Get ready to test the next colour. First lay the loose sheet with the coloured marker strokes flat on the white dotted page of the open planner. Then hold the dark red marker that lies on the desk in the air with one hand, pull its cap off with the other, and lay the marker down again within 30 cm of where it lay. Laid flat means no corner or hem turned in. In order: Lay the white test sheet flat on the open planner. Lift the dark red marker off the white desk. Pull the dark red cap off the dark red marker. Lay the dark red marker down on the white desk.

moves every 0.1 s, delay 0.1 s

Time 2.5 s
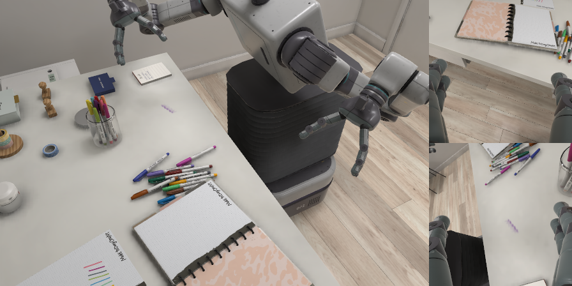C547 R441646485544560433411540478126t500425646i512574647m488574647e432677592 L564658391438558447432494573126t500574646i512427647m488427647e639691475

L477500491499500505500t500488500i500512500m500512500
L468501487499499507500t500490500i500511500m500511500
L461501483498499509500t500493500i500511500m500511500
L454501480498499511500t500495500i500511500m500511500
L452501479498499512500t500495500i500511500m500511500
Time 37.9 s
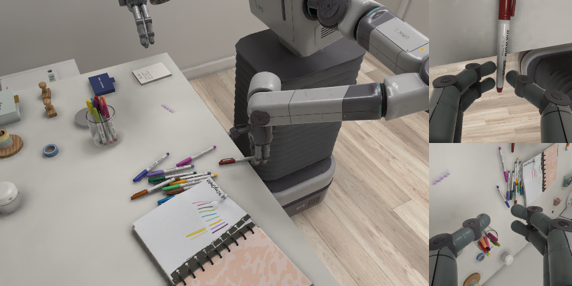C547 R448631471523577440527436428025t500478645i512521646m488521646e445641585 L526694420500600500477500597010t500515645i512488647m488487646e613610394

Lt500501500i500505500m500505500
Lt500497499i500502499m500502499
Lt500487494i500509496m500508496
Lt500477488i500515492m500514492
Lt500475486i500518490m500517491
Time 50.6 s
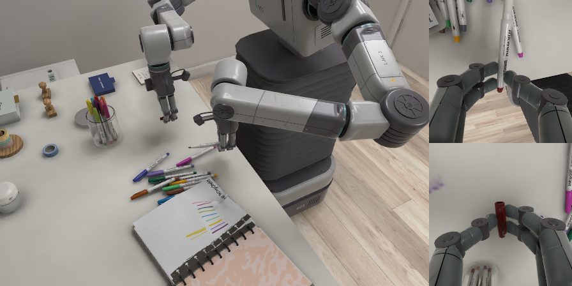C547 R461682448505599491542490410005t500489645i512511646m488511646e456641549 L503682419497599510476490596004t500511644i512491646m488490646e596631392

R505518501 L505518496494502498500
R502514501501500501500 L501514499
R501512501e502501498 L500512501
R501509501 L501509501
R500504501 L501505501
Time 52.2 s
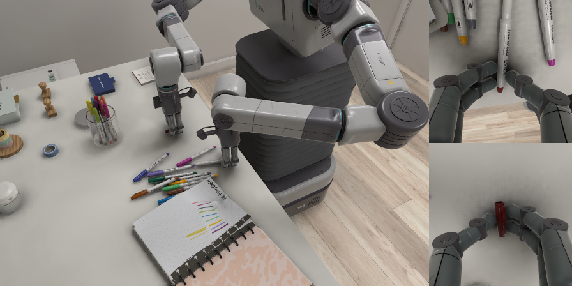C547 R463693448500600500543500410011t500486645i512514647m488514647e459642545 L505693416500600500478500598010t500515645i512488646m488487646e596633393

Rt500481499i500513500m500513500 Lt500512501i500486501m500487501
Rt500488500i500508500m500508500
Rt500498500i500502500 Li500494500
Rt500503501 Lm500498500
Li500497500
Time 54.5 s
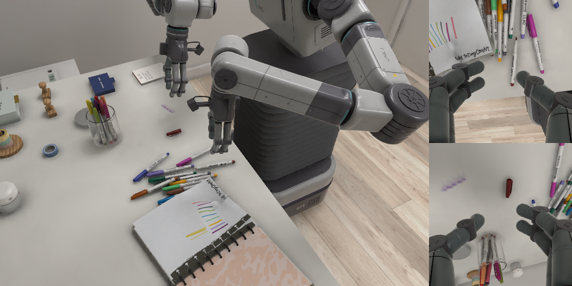C547 R465662460484593467545478414040t500471646i512528646m488528646e448641566 L496663405485598488477509597040t500529646i512472647m488472647e593627391

R503480518489500505500 L488476485494500506500
R502484514491500505500 L490482489495500505500
R502489510493500503500 L493487492496500504500
R501493506496500502500 L496491495
L499495498499500501500
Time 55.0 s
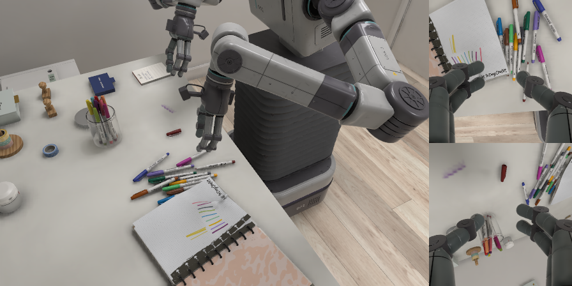C547 R466652468476583449548465420040t500471646i512528646m488528646e446642579 L489652396474594478475515596040t500529646i512472647m488472647e591625390

hold
R501499501
hold
hold
hold
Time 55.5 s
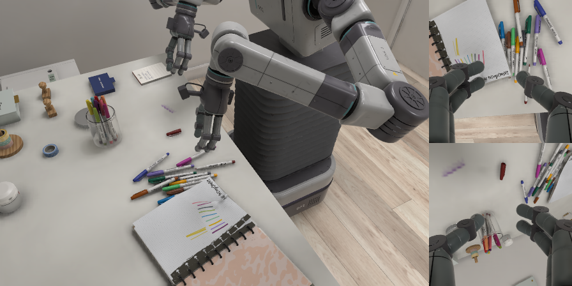C547 R466652469475582448549464420040t500471646i512528646m488528646e446642580 L488652395473594477475516596040t500529646i512472647m488472647e591625390

hold
hold
hold
hold
hold
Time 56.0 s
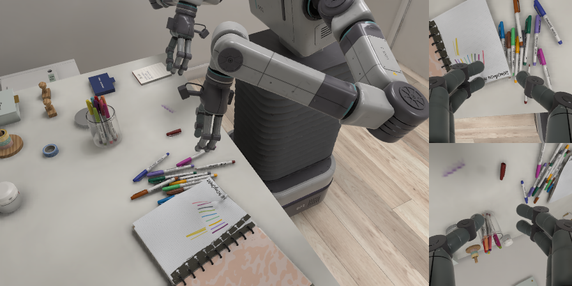C547 R466652469475582448549464420040t500471646i512528646m488528646e446642580 L488652395473594477475516596040t500529646i512472647m488472647e591625390

done
